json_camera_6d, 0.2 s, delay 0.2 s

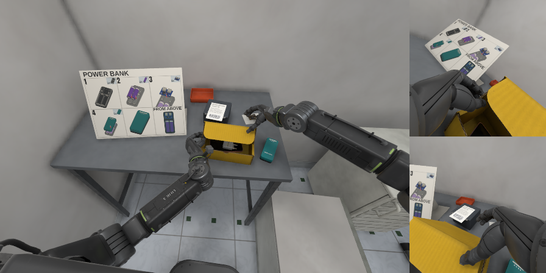R 164 -55 663, -59 46 67, 8 -78 62, 74, tips 14 -4 104, 20 82 105, 6 82 105, -8 34 56, -18 33 50. L -11 -2 706, 47 -45 76, 87 38 -31, 1, tips 13 -31 105, 20 -45 106, 6 -44 105, -8 -36 47, -18 -35 43. Base. Head 7 50. Camera 1501, 0 -64 -77
{"right": {"position": [0.164, -0.055, 0.663], "rotation": [-0.806, -0.415, -0.422, 0.082, -0.784, 0.615], "gripper": 0.074, "thumb": [0.014, -0.004, 0.104], "index": [0.020, 0.082, 0.105], "middle": [0.006, 0.082, 0.105], "ring": [-0.008, 0.034, 0.056], "little": [-0.018, 0.033, 0.050]}, "left": {"position": [-0.011, -0.002, 0.706], "rotation": [0.145, -0.805, -0.575, 0.870, 0.380, -0.314], "gripper": 0.001, "thumb": [0.013, -0.031, 0.105], "index": [0.020, -0.045, 0.106], "middle": [0.006, -0.044, 0.105], "ring": [-0.008, -0.036, 0.047], "little": [-0.018, -0.035, 0.043]}, "base": [0.000, 0.000, 0.000], "head": [0.119, 0.878]}

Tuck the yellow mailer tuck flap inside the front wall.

{"right": {"position": [0.163, -0.054, 0.665], "rotation": [-0.807, -0.415, -0.421, 0.086, -0.787, 0.611], "gripper": 0.072, "thumb": [0.013, -0.003, 0.104], "index": [0.020, 0.082, 0.105], "middle": [0.005, 0.082, 0.105], "ring": [-0.009, 0.034, 0.055], "little": [-0.018, 0.033, 0.049]}, "left": {"position": [-0.011, -0.003, 0.705], "rotation": [0.145, -0.804, -0.576, 0.868, 0.382, -0.315], "gripper": 0.009, "thumb": [0.013, -0.025, 0.105], "index": [0.020, -0.051, 0.106], "middle": [0.006, -0.051, 0.105], "ring": [-0.009, -0.035, 0.047], "little": [-0.018, -0.035, 0.043]}, "base": [0.000, 0.000, 0.000], "head": [0.118, 0.878]}
